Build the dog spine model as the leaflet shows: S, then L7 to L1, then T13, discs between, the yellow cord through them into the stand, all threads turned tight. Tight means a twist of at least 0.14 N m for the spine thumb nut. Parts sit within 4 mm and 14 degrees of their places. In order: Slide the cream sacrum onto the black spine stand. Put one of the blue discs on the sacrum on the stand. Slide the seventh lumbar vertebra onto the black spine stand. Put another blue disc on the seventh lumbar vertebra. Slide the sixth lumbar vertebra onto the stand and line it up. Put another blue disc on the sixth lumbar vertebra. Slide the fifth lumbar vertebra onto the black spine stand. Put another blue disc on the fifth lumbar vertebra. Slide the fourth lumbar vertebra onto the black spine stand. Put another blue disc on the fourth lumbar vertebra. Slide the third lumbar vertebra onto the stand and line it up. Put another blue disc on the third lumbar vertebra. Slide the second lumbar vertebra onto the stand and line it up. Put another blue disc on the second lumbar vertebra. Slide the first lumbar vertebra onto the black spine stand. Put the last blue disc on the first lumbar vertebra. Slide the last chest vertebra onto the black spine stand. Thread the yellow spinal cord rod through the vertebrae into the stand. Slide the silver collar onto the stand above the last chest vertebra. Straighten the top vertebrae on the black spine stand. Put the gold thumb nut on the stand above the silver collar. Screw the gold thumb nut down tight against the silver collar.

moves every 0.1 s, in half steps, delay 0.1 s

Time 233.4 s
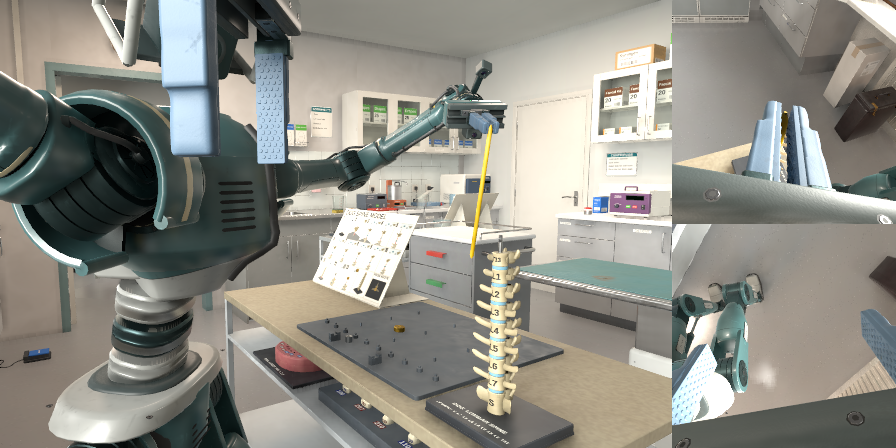C506 R486499318501600500485500401110e415464301 L567481457500536407400500500007e507497537

L474422436467516501500
L479426435471514503500
L487438433474512503500
L495450433477510503500e532492464
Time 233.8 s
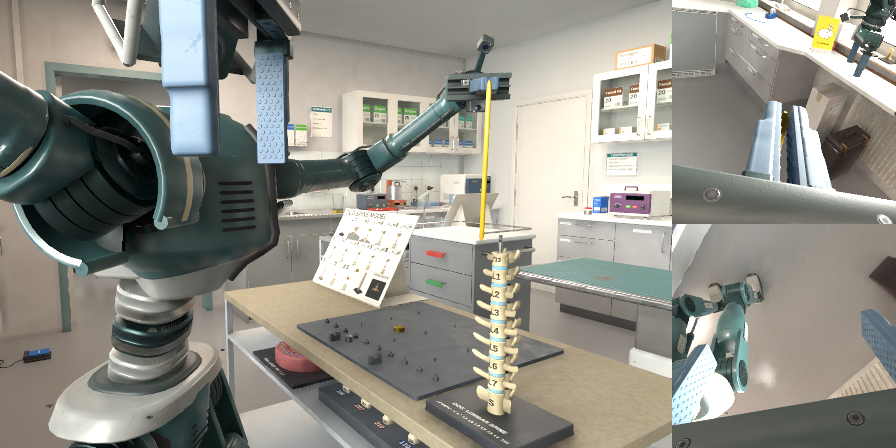C506 R486499318501600500485500401110e415464301 L561462442488511401401500512007e514497531

L505466432484508503500e535494457
L513480433493504501500e535494454
L518492439e529492459
L518498455
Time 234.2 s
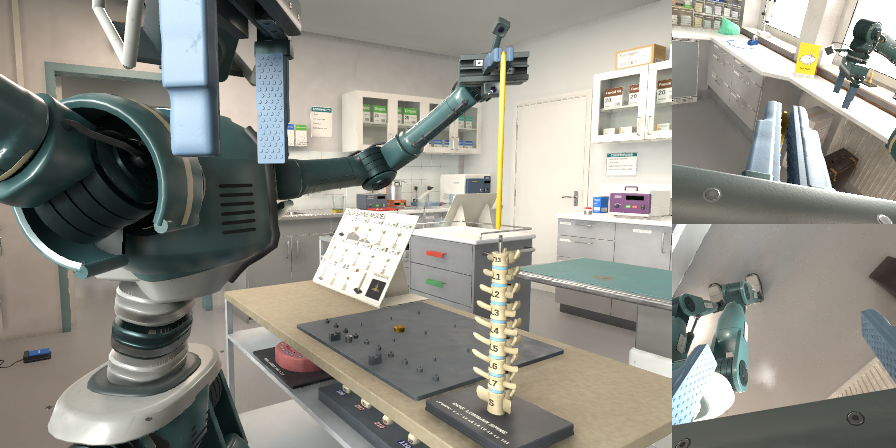C506 R486498317501600500485500401110e415465301 L562456428483502402402500517007e521496522

L510502474
hold
hold
hold
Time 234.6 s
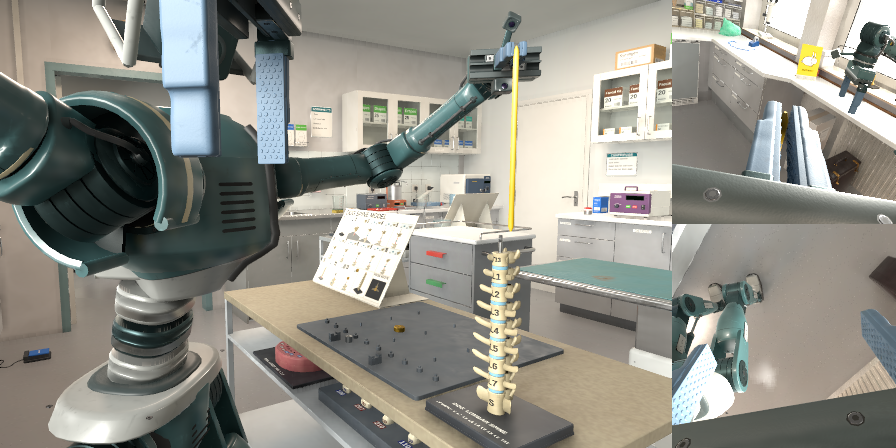C506 R486499318501600500485500401110e415465301 L564456423483501402401500517007e524495518

L500514500
L498528501
L500534503
L498530504
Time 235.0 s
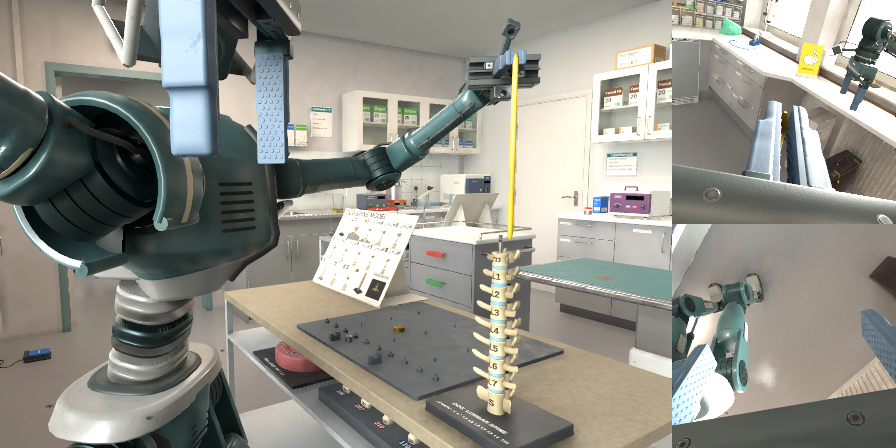C506 R486499317501600500485501401110e415465301 L564460423483501401401500517007e524497519

L498528501
L499526498
L500526500
L500528500
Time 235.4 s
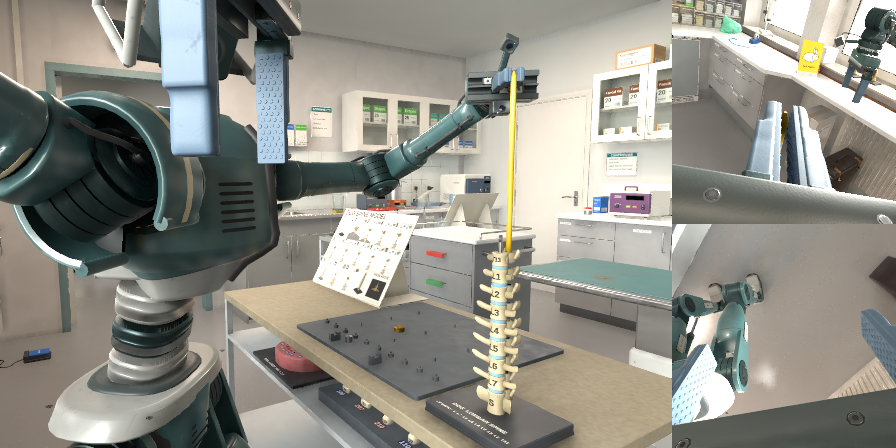C506 R486499317501600500485500401110e415465301 L564466423483501401401500517007e523500520

L500542500
L500560500
L500568500
L500570500
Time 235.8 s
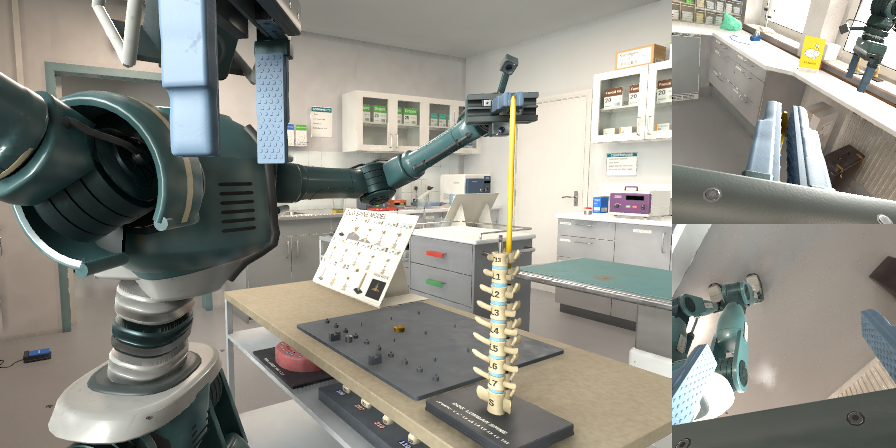C506 R486499317501600500485500401110e415465301 L564476423483501401401500517007e521505522

L500570500
L500572500
L500570500e488526510
L500570500
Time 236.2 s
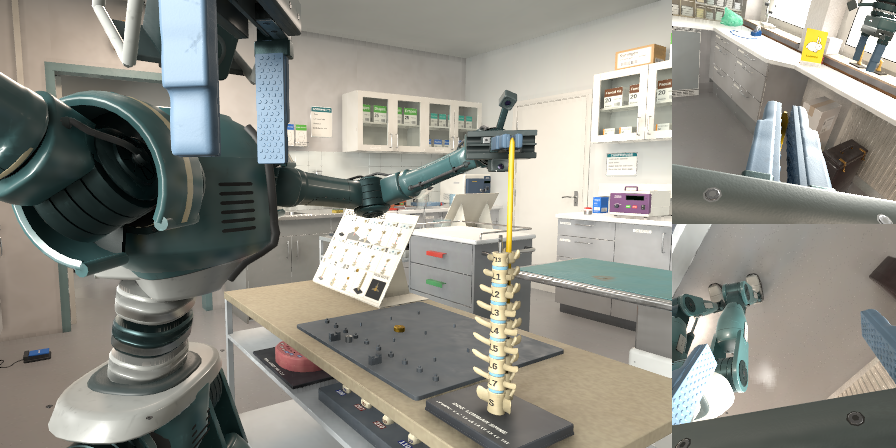C506 R486499318501600500485501401110e415465301 L563491423483501401401500517007e519513524

L500570500
L500572500
L500570500
L500570500
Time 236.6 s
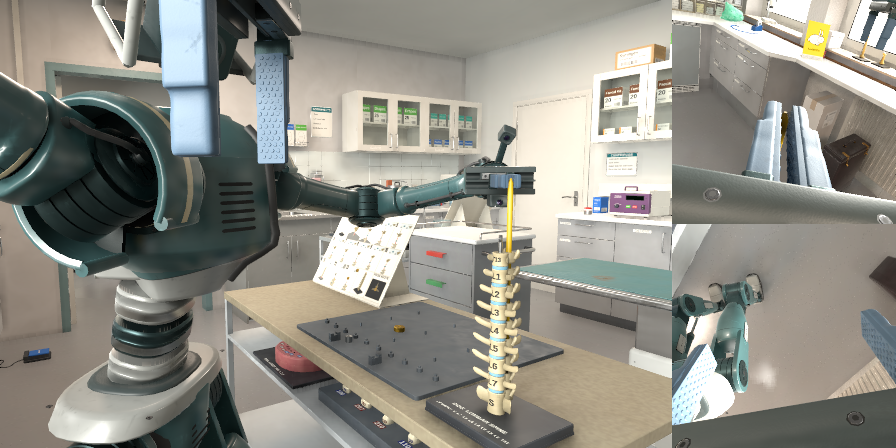C506 R486499318501600500485501401110e415465301 L563506423483501402401500517007e517519525

L502568499
L502568499
L500556500
L498540501
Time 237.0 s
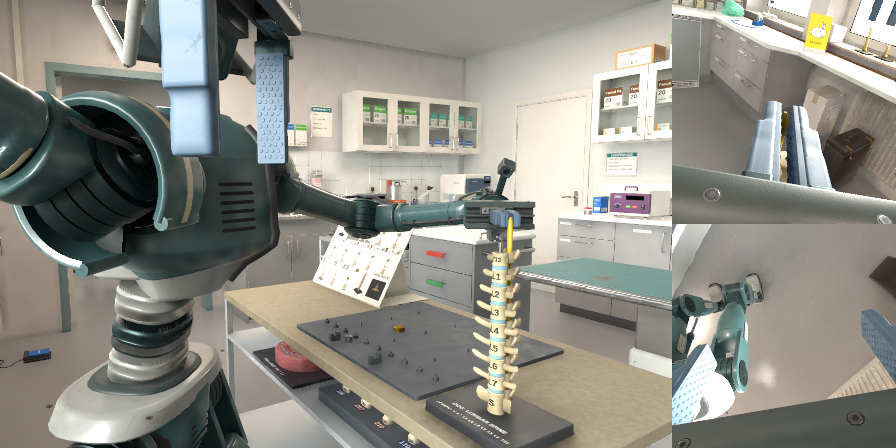C506 R486499317501600500485500401110e415465301 L563520423483501402402500517007e515525525

L500526500
L500520500e500502500
L500516500
L500514500
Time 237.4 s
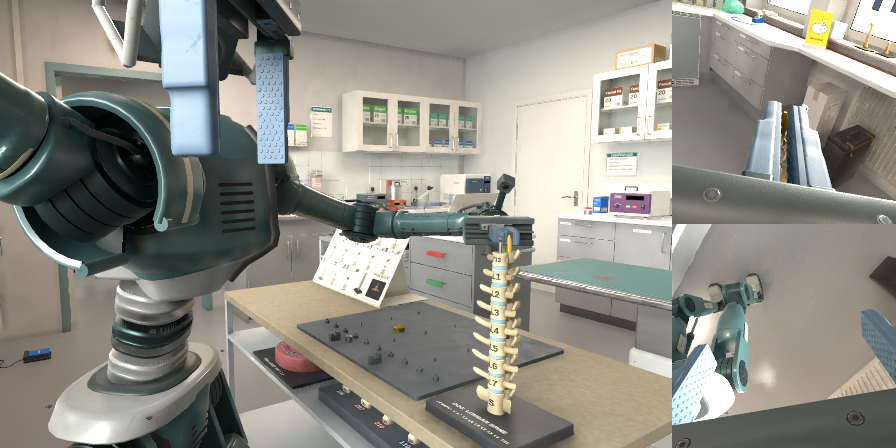C506 R486499317501600500485500401110e415465301 L563525423483501402402500517007e514528524

L500510500
L500504500
hold
hold
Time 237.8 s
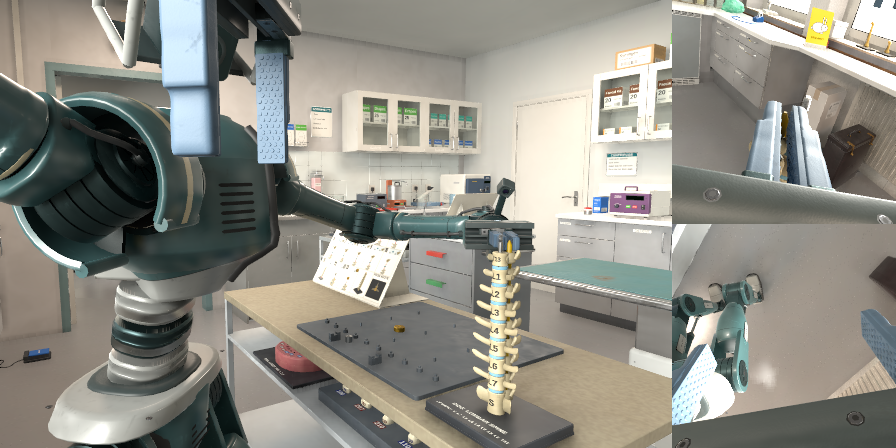C506 R486499317501600500485500401110e415465301 L563527423483501402402500517007e514528524

L500500500500500500507
hold
hold
hold
L500500503
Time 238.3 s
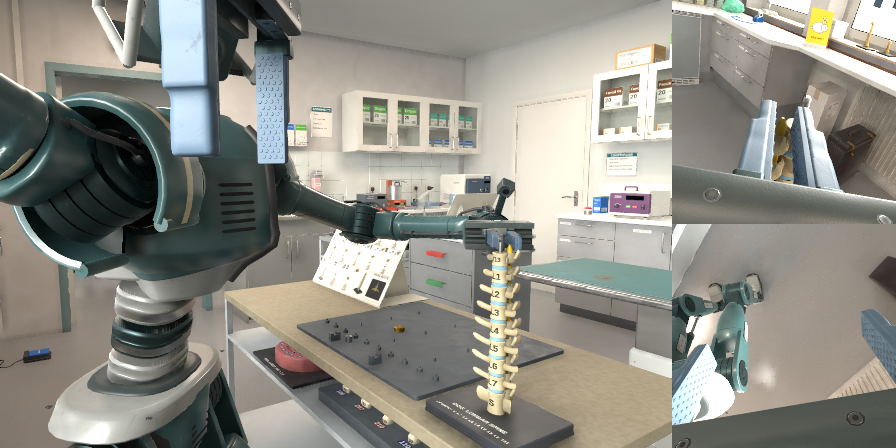C506 R486499318501600500485500401110e415465301 L563527423483501402402500517014e514528524

L502496519
L506492536500500500528
L503496542507492499500
L496506534516484497500
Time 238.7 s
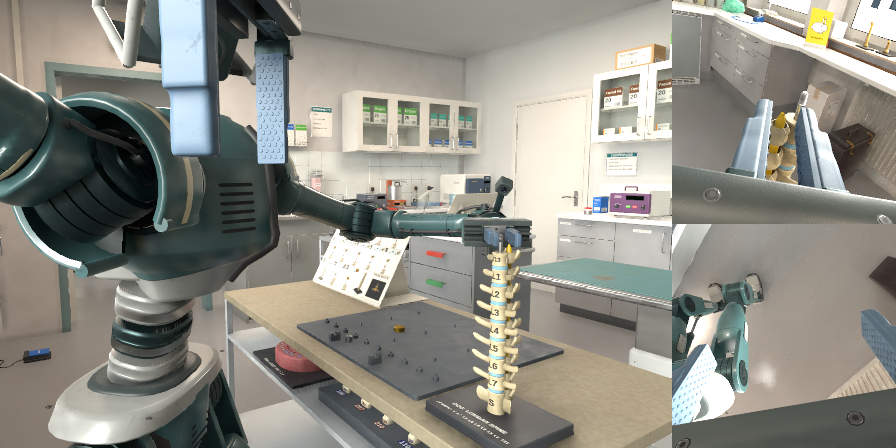C506 R486499317501600500485500401110e415465301 L564526428483501401401500517024e513528526

L491514518523478497500
L487518500527476499497
L485520491526476500497
L484520490526476500497
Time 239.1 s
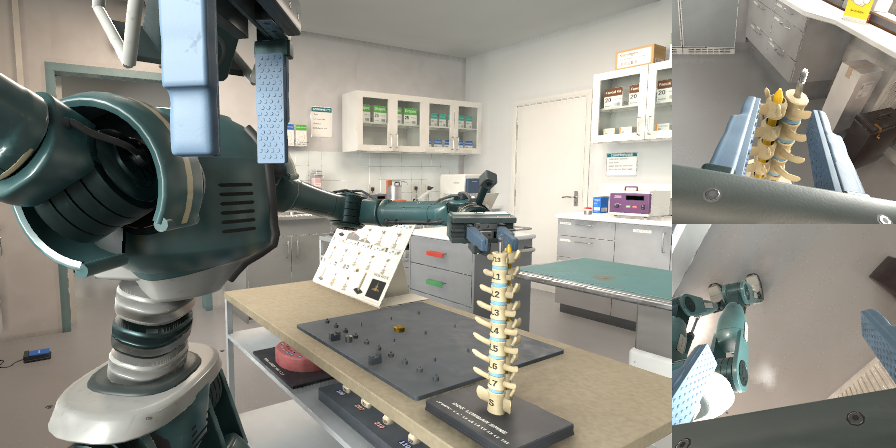C506 R486499318501600500485500401110e415465301 L562529431499519402400500501036e507522534

L484522490525476503500
L486520488527476504500
L486520488527476504497
L487520490525478506500
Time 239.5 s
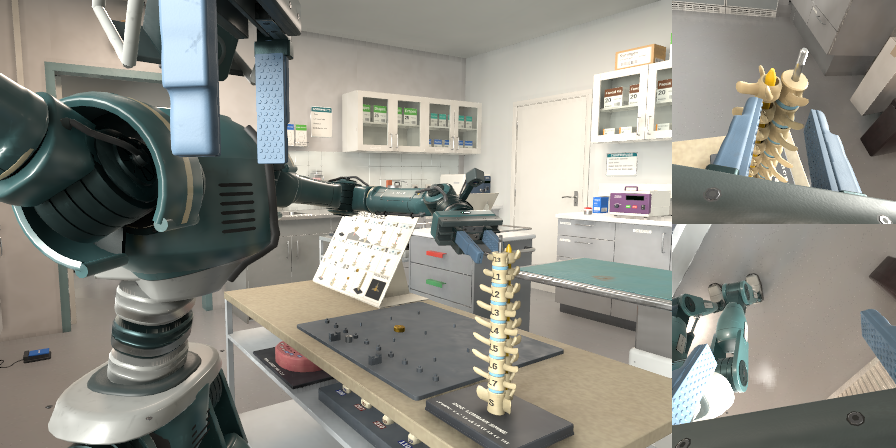C506 R486499318501600500485500401110e415465301 L559533429514535407401500485034e504514538

L485522491525478508497
L484522490525476508500e517450492
L486522488525474508497
L487520490523476510500
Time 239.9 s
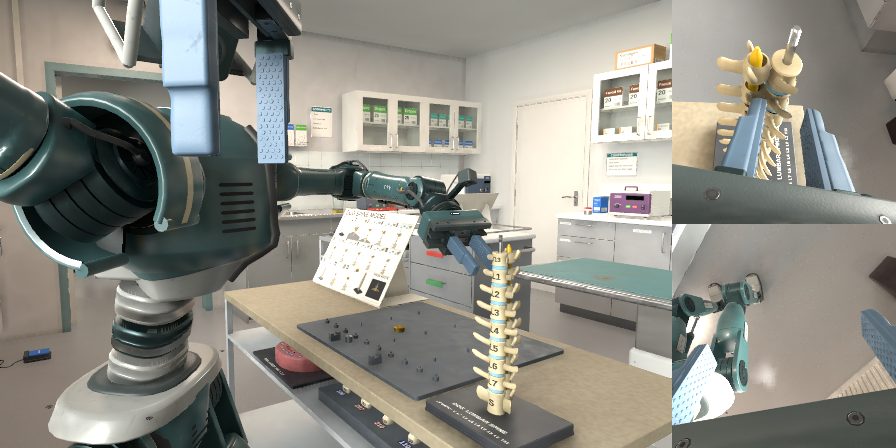C506 R486499318501600500485500401110e415465301 L556538427527552419405500469028e506504538

L488522492523476512497
L491520492522476511500
L492518491518480509497
L493512495512486508500
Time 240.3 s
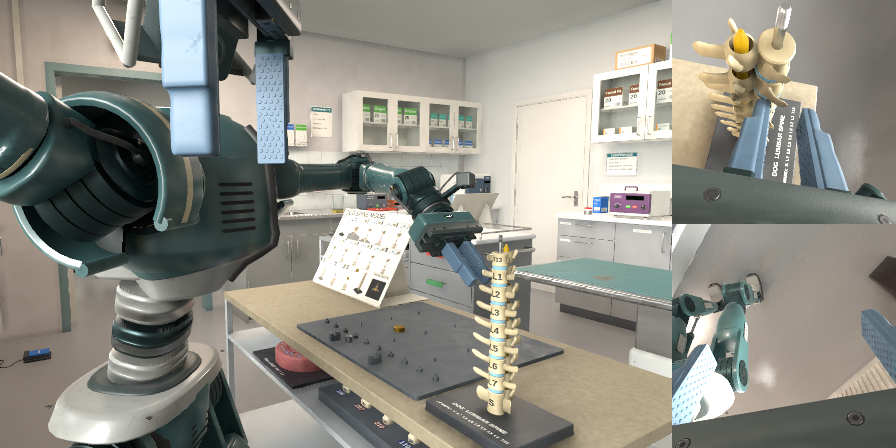C506 R486499318501600500485500401110e415465301 L553542425536566434412501453022e512500533

L496506498507492505497
hold
hold
hold
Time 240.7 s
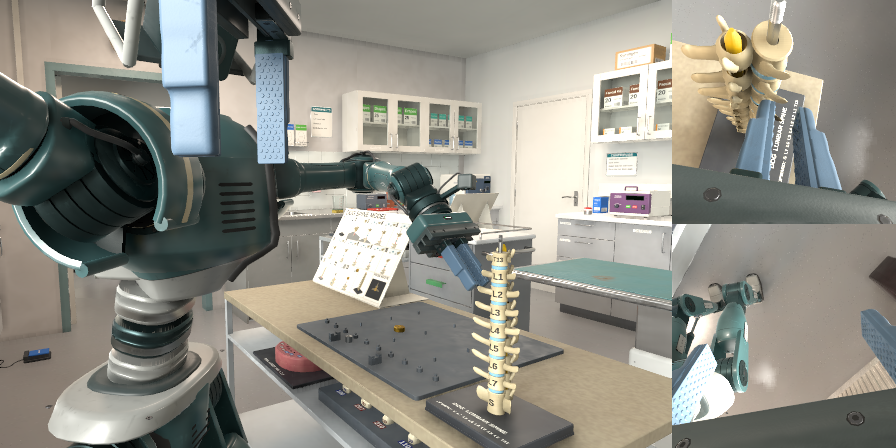C506 R486499318501600500485500401110e415465301 L553543424538571441415501447016e515499530

B500500503
B500500513
L500500500500500500497 B501500528
B501501543
